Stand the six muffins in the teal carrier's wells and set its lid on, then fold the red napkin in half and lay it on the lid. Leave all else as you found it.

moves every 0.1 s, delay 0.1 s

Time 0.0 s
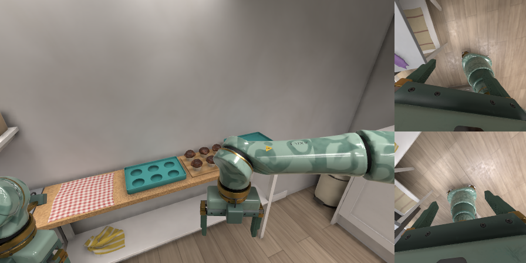C527 R520609325500600500600500499110e586537298 L420614299499600500600501499110e380514258 E502526

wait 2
B501500501
B503499503
R500500500 L500500500 B505499504
B506499505
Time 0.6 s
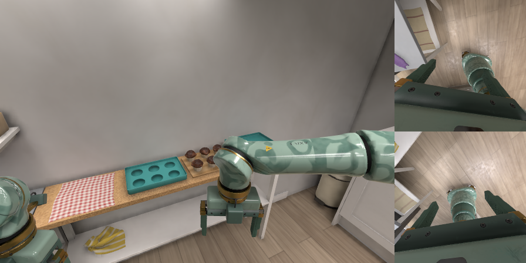C526 R520609325500600500600500499110e586537299 L420614299499600500600501499110e380514259 E502526

B508499506
B509498508
B510498509
B512498510
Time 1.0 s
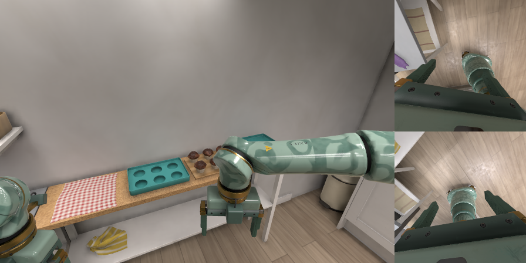C527 R520609325500600500600500499110e586537299 L420614299499600500600501499110e380514258 E502526

B513498511
B514497513
B516497514
B517497515
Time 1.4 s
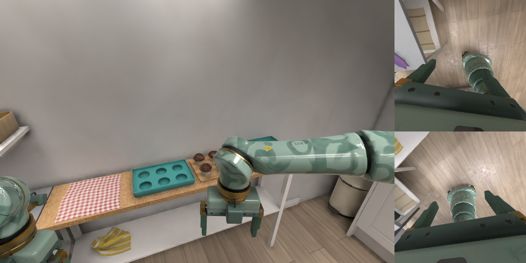C526 R520609325500600500600500499110e586537299 L420614299499600500600501499110e380514259 E502526

B518497515
B519497516
B520497518
B521496519
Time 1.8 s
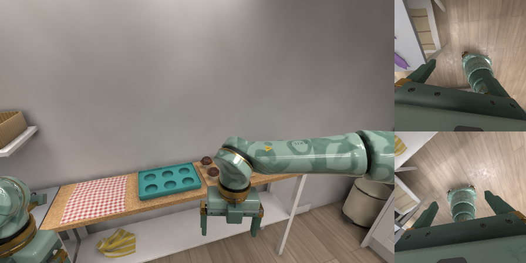C527 R520609325500600500600500499110e586537299 L420614299499600500600501499110e380514258 E502526

B523496520
B524496520
B524496521
B525496522
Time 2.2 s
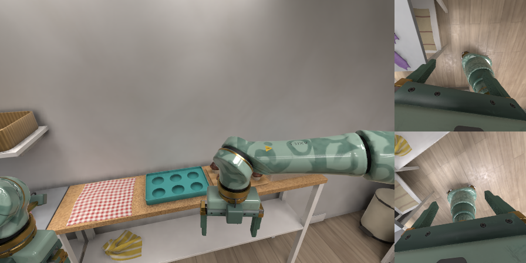C527 R520609325500600499600500499110e586537298 L420614299499600500600501499110e380514258 E502526

B526496523
B527495523
B527495523
B527495524
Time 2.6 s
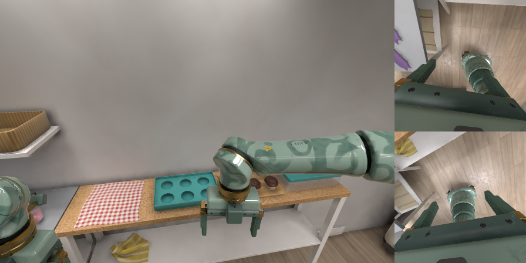C527 R520609325500600499600500499110e585537298 L420614299499600500600501499110e380514258 E502526

L500499499 B528495525
B529495525
B529496525
B530496525
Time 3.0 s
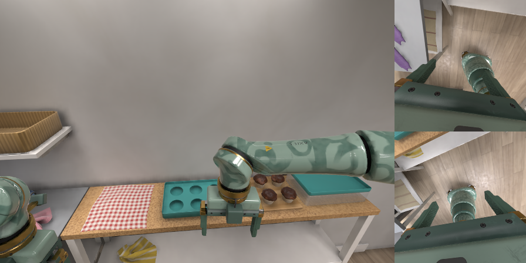C527 R520609325500600499600500499110e586537296 L420613299499600500600501499110e380514258 E502526

B530495525
B529495526
B529495526
B530495525
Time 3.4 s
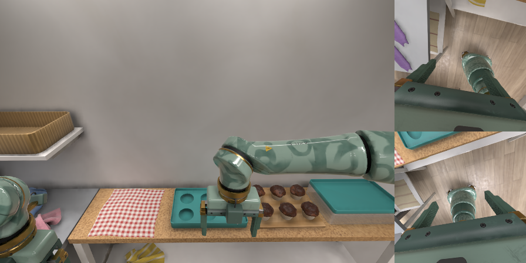C527 R520609325500600500600500499110e585537299 L420613299499600500600501499110e380514258 E502526

B529495525
B529495525
B529495526
B529495525
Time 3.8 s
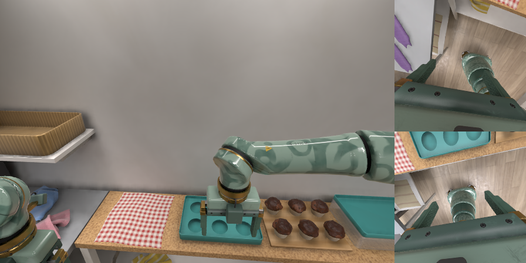C527 R520609325500600499600500499110e585537298 L420613299499600500600501499110e380514258 E502526

B528495524
B527495524
B527496524
B527496523
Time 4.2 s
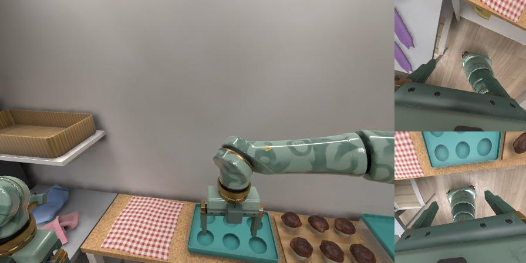C526 R520609325500600500600500499110e585537299 L420613299499600500600501499110e380514258 E502526

B526496522
B525496522
B524496521
R500499499 B523495520
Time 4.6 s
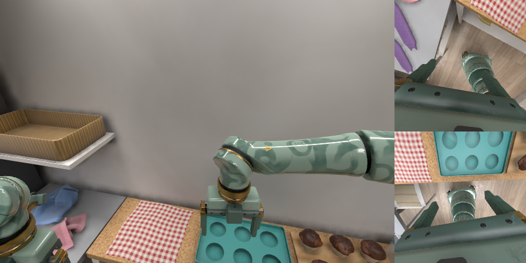C527 R520609325500600499600500499110e586537297 L420613299499600500600501499110e380514258 E502526

B523496519
B522496519
B520497518
B519497517
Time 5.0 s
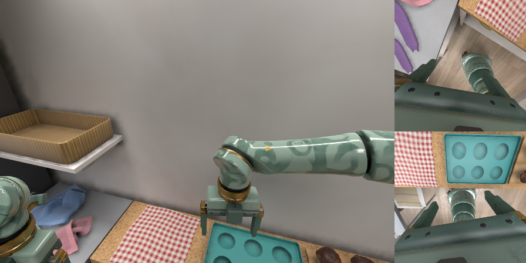C527 R520609325500600499600500499110e586537297 L420614299499600500600501499110e380514258 E502526

B518497515
B517497515
B516497514
B514497512
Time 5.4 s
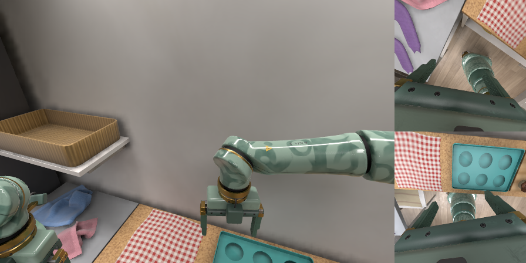C527 R520609325500600499600500499110e586537298 L420613299499600500600501499110e380514258 E502526

B513498511
B512498510
B510498509
B508498508
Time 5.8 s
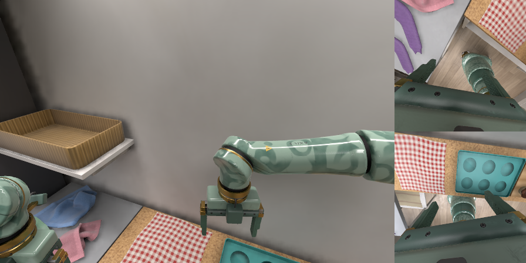C527 R520609325500600499600500499110e586537298 L420614299499600500600501499110e380514258 E502526

B507499506
B506499505
B505499504
B503499503
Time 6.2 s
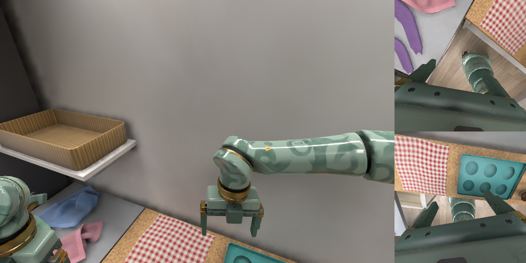C527 R520609325500600499600500499110e586537298 L420614299499600500600501499110e380514258 E502526

hold
hold
hold
hold
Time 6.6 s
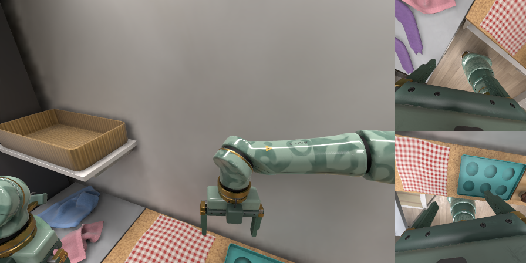C526 R520609325500600500600500499110e586537299 L420613299499600500600501499110e380514259 E502526

hold
E496510
E485535
E473565
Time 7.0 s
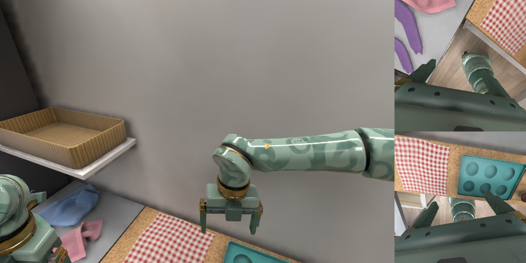C529 R518608325500600500600500501110e584536300 L419612298499600500600501501110e380513256 E501528

E465584
E466582
E476558
hold
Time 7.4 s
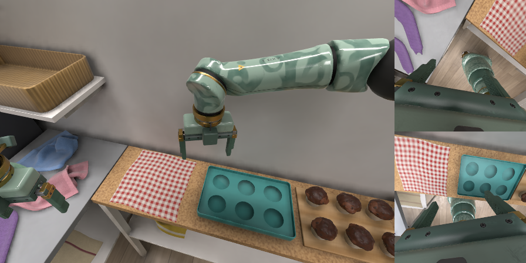C548 R504600329500600500599500515110e573528313 L409604288499600500599501515110e377505241 E493548

hold
hold
hold
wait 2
R510503499500504500500
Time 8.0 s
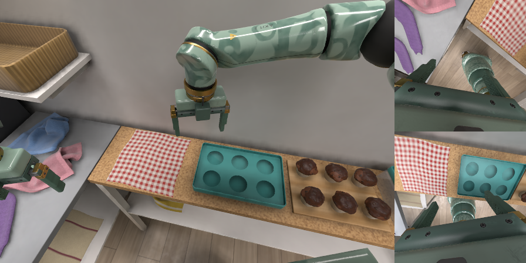C551 R502599329500600500599500516110e571527315 L408603287499600500599501517110e376504239 E492550

R521506499500508500500
R533509498500512500500
R542512497500515500470
R546514498500517500500
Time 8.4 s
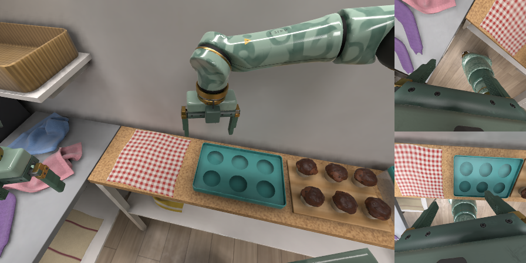C551 R516603329500600500600500499105e584529313 L408603287500600500599500517110e376504239 E492550

R546514498500518500500
R546514498500517500500
R547514497500517500500
R546514497500517500500
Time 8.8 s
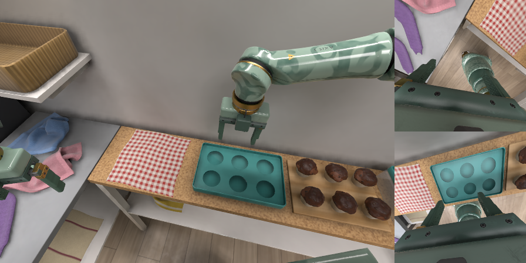C551 R534609329500600500597500475080e602533305 L408603287500600500599500517110e376504239 E492550

R545514498500517499500
R546514498500517499500
R546513498500517500500
R546514498500518500500
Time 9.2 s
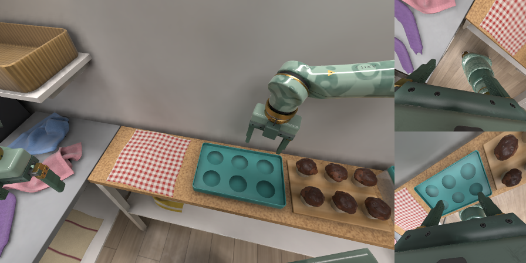C551 R555615328500600500587500451080e617537294 L408603287500600500599500517110e376504239 E492550

R546514498500518499500
R545513498500517499500
R545514498500517500500
R543516498500517500500
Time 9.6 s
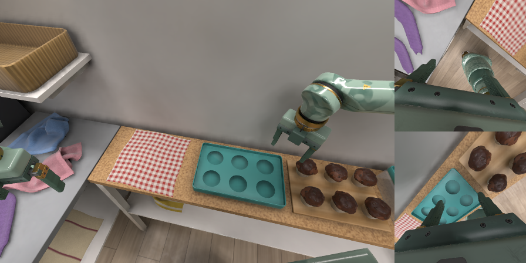C551 R575622328500600500570500429080e627540282 L408603287500600500599500517110e376504239 E492550

R539518498500516500500
R533521498500510500500
R528522498
R517515499
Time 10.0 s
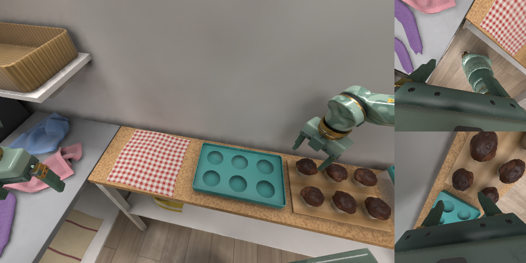C551 R591631327499600499556500417080e631543276 L408603287499600500599500517110e376504239 E492550

R506507500
R501502500
hold
hold
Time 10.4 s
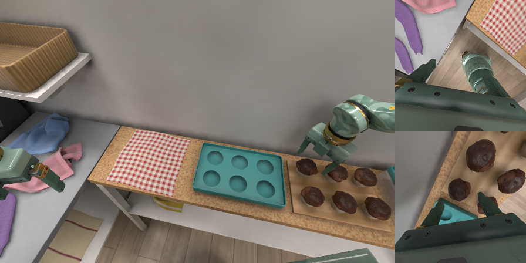C551 R594634327500600500556500417080e631544275 L408603287499600500599501517110e376504239 E492550

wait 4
R500499500
hold
hold
R500507501
R500515503
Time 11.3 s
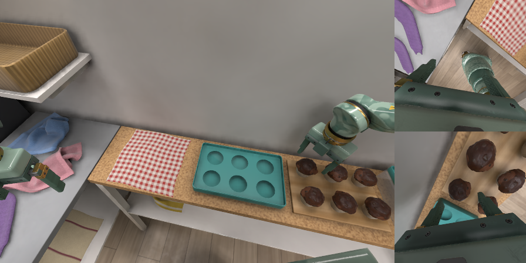C551 R594635328500600500556500417080e631544276 L408603287499600500599501517110e376504240 E492550

R500519502
R500521501501500500497
R500519500
R501515499500500500497
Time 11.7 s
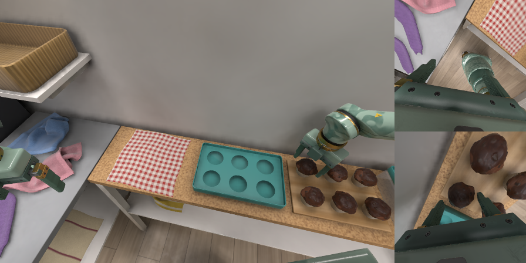C551 R594644328500600500556500417077e628547279 L408603287499600500599501517110e376504239 E492550

R500508500
R500502500500500500497
hold
R500499499500500500497
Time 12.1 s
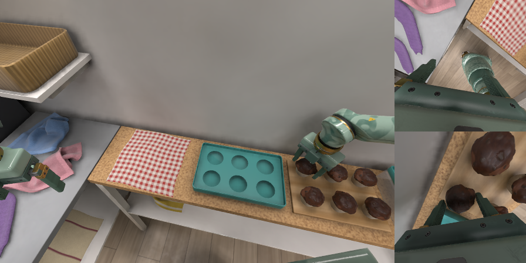C551 R594646328500600500556500417071e628548280 L408603287499600500599501517110e376504239 E492550

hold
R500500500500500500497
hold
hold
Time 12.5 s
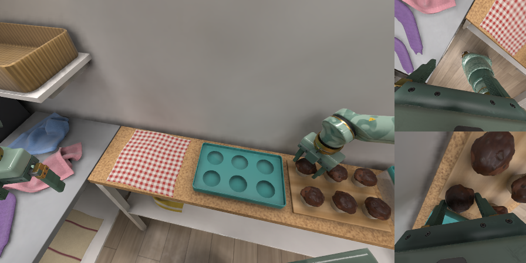C551 R594646328500600500556500417066e628548280 L408603287499600500599501517110e376504239 E492550

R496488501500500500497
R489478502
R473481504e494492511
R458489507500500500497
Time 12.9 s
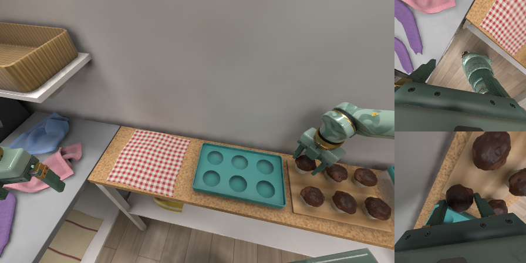C551 R586639330500600500556500417065e627546282 L408603287499600500599501517110e376504240 E492550

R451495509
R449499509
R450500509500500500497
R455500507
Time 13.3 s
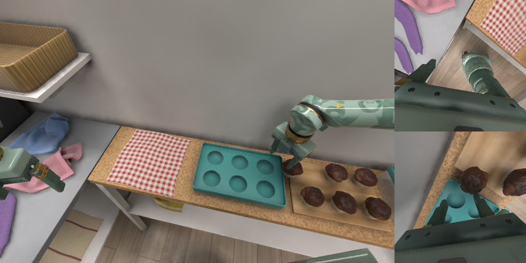C551 R564639333501600499556499417058e616547295 L408603287499600500599501517110e376504239 E492550

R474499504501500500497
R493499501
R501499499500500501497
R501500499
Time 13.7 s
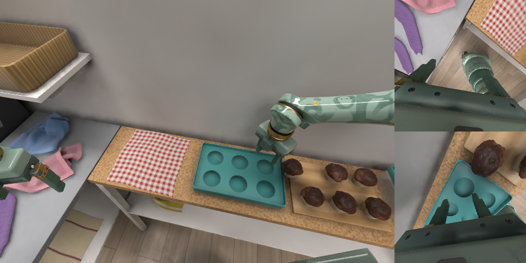C551 R559638334500600500556500417052e612548298 L408603287499600500599501517110e376504239 E492550

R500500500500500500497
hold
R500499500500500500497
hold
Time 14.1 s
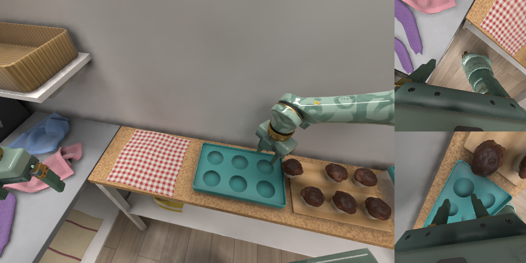C551 R560638334500600500556500417046e612548298 L408603287499600500599501517110e376504239 E492550

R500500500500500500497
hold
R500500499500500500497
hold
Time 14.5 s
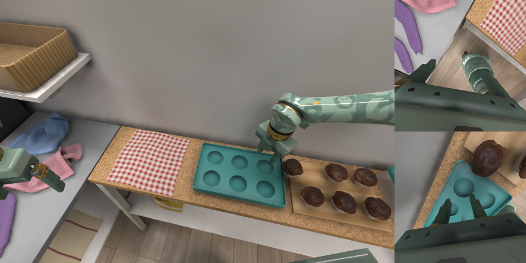C551 R559639334500600500556500417040e612548298 L408603287499600500599501517110e376504239 E492550

R506498496500500500540
R515497490500500500540
R527495483500500500540
R537494476
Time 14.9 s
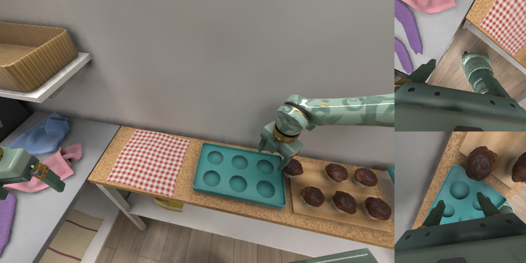C551 R566637330500600500556500417085e618547293 L408603287500600500599500517110e376504239 E492550

R543493472
R544493471
R544493471
R544493471
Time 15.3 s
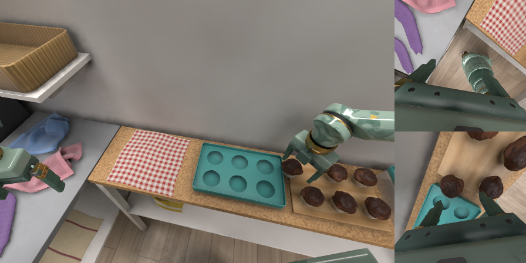C551 R588634316500600500556500417085e632544274 L408603287500600500599500517110e376504239 E492550

R544493471
R545493471500500500500
R545493471
R544493471
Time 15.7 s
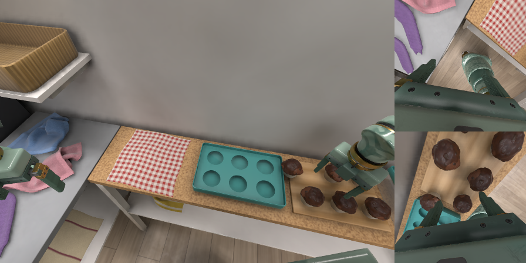C551 R606631305499600500556501417085e639542250 L408603287500600500599500517110e376504239 E492550

R541494473e504498454
R537496477e500500463
R527498483e499499474
R514499491
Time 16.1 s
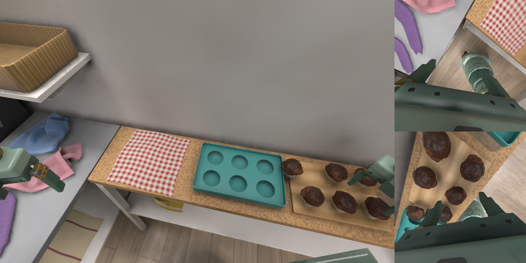C551 R622629295499600500556501417085e640541234 L408603287499600500599501517110e376504239 E492550

R505500497
hold
hold
hold
R492500506500504500500
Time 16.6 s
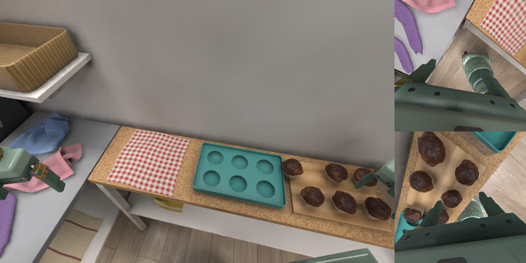C551 R623629295500600500556500417085e640541233 L408603287499600500599501517110e376504239 E492550

R483501514500508500500
R475501521500513500500
R470502526500516500497
R468502528500517500500
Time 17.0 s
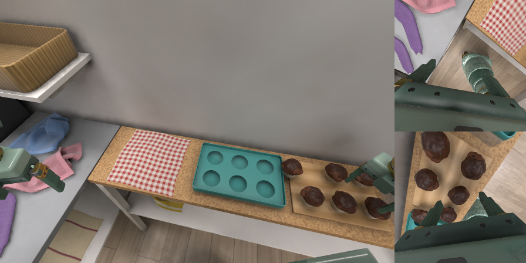C551 R615630302500600500542500409085e640542245 L408603287499600500599501517110e376504239 E492550

R467502528500517500497
R467502528501518500500
R467502527501518501500
R469502526500517501500
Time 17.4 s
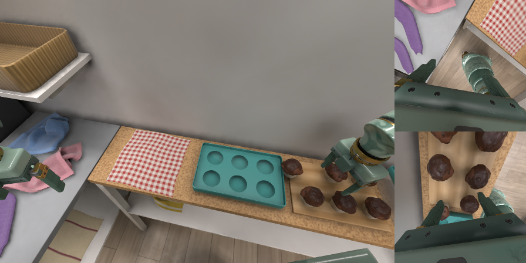C551 R598631315500600500513500401080e636542264 L408603287499600500599501517110e376504239 E492550

R471503524500516500500
R473504523501512500500e484498535
R476504521501506500500e485499529
R484502514e489501519
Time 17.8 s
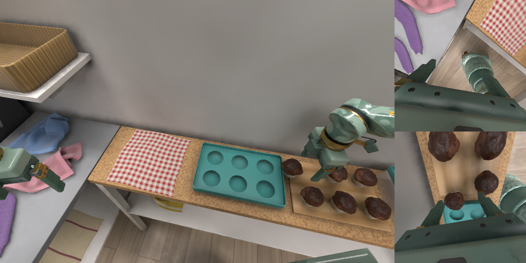C551 R587633325501600500496500400080e629543279 L408603287499600500599501517110e376504239 E492550

R493502504500501501500
hold
R500500500
hold
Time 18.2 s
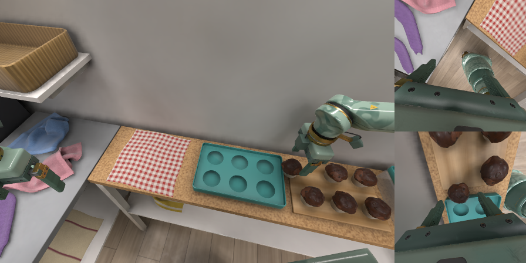C551 R584634327500600500494500400080e627543281 L408603287499600500599501517110e376504239 E492550

R500499500
R500500500
R498502501500504500500
R496507503500507500500
R496515503500506500500
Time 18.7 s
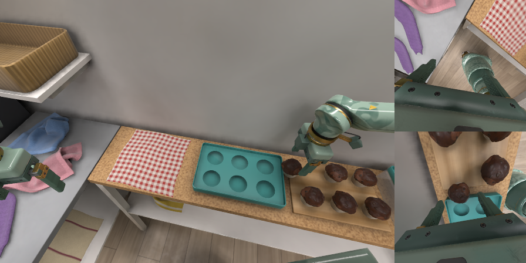C551 R583635328500600500489500401080e626544283 L408603287499600500599501517110e376504240 E492550

R497522502500503500497
R499524501500501500496
R500521500500500500497
R500512500
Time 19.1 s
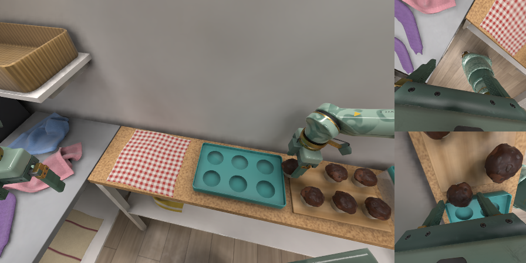C551 R582644328500600500486500401074e623548286 L408603287499600500599501517110e376504239 E492550

R500503500501500500497
hold
R500500499500500500497
hold
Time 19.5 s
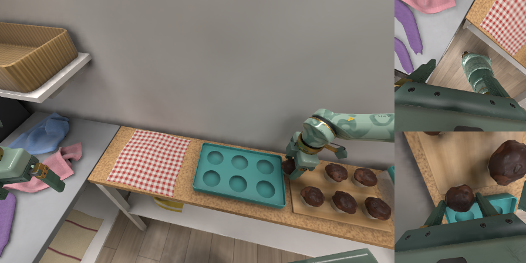C551 R582646329500600500486500401068e623549286 L408603287499600500599501517110e376504239 E492550

R500500500500500500497
hold
R500499499500500500497
hold
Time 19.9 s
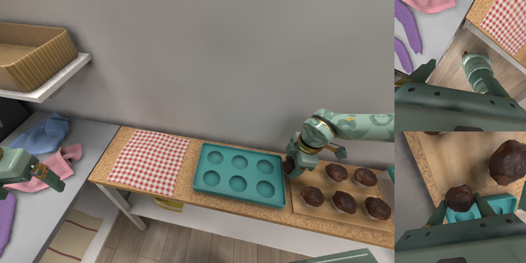C551 R582646329500600500486500401062e623549286 L408603287499600500599501517110e376504239 E492550

R501499500500500500497
hold
hold
R499486500
